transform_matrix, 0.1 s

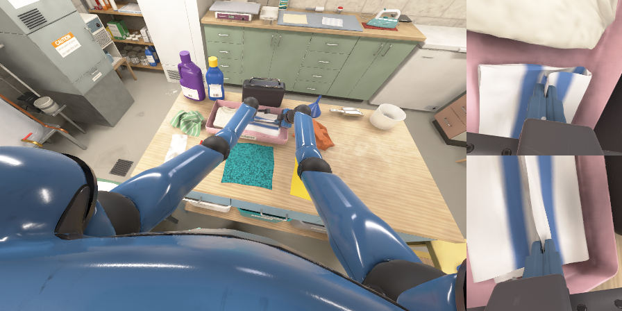R 795 -102 41, 47 34 -82, 87 -1 50, 4. L 794 59 36, 50 0 -87, 87 1 50, 3. Base. Camera 98 15 722, 52 11 -85, 21 -98 0
right matrix: -0.164 0.868 0.469 0.795 0.941 -0.005 0.339 -0.102 0.297 0.497 -0.816 0.041; gripper: 0.004
left matrix: -0.005 0.868 0.497 0.794 1.000 0.005 0.000 0.059 -0.003 0.497 -0.868 0.036; gripper: 0.003
base: 0.000 0.000 0.000

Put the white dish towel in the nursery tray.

right matrix: -0.164 0.868 0.469 0.796 0.941 -0.005 0.339 -0.102 0.296 0.497 -0.816 0.041; gripper: 0.005
left matrix: -0.005 0.868 0.497 0.795 1.000 0.006 0.000 0.059 -0.003 0.497 -0.868 0.035; gripper: 0.000
